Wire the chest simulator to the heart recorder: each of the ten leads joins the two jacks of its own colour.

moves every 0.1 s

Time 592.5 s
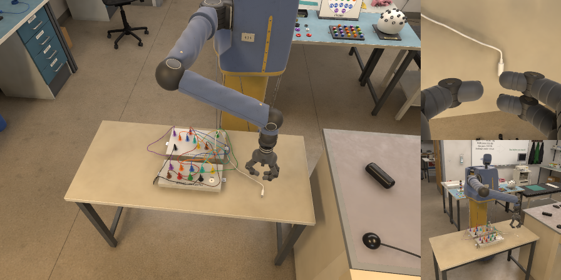C551 R562785429501599489596496472016t500480659i515519660m485518660e464664467

R523545482e544524488
R513544490
R504533497
R500518501
R500505502499500500500
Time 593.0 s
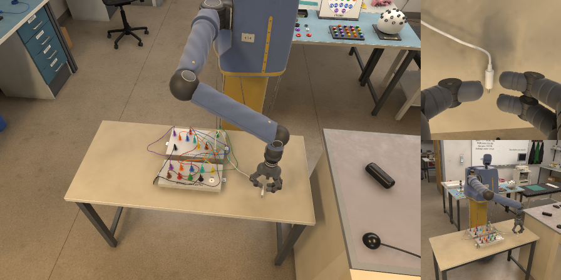C551 R568803423497599488597500475016t500480659i515519660m485518660e477674464

hold
hold
hold
hold
R500500501
hold
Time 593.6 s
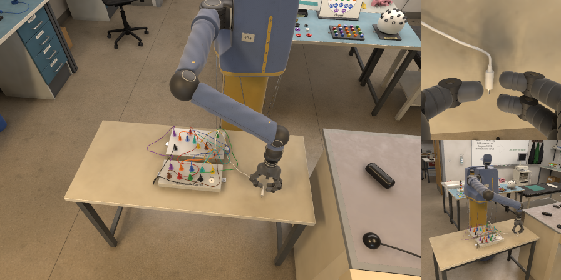C551 R568803424497599488597500475016t500480659i515519660m485518660e477674464

hold
hold
R501509501500499500500
R500519501500498500500
R500521501
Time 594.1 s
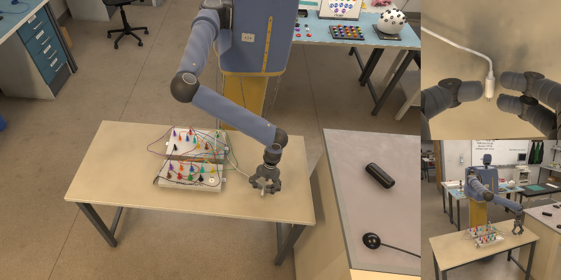C551 R568808424497599488597500476016t500480659i515519660m485518660e477677464

R500515500
R501511501
R501507501
hold
R500500501
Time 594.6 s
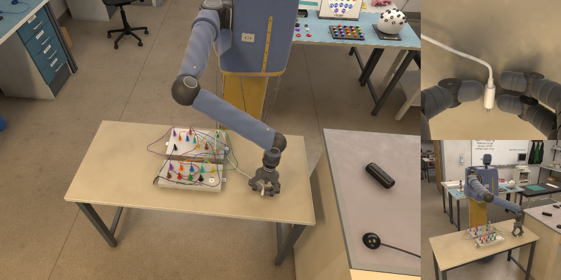C551 R568813424497599488597500476016t500480659i515518659m485518660e478681464

hold
hold
R501500500t500505500i500497501m500496500
Rt500506500i500496501m500495500
R500500500i500496501
Rt500504500i500496501m500495500
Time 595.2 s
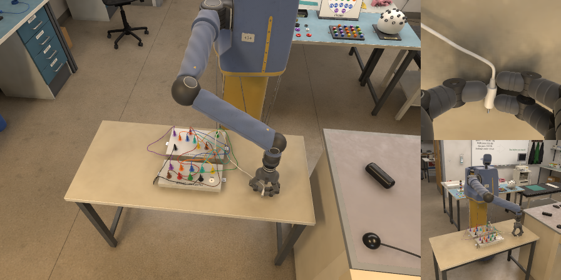C551 R568813424498599488597500476008t500484659i515515659m485515660e478681464

Rt500499500i500496501m500500501
R500499500t500503498i500498500m500497499
R500498500t500512492i500491495m500489494e503497499
R500495501t500521486i500485491m500482489e503497499
R501490501t500522484i500482489m500481488e499496500
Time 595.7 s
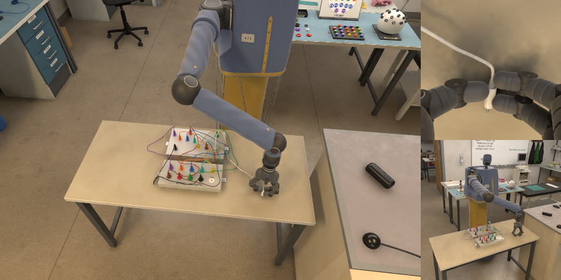C551 R568813423497599488597500476003t500486658i515512659m485512660e478680464

R501485501t500522484i500483490m500480488e498494500
R501480501t500520486i500486492m500482490e498491500
R501478501t500517489i500488494m500485492e498487500
R501484500e499493500
R501494501e500500500
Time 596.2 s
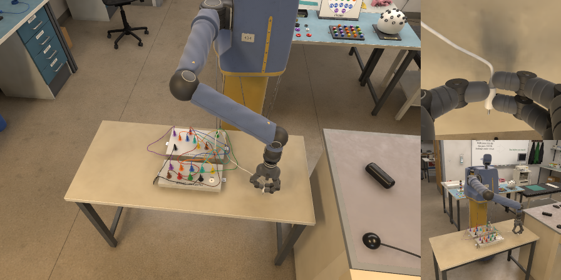C551 R568805423498599488597500476002t500487658i515510658m485512660e477675464

hold
hold
hold
hold
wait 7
R500483501
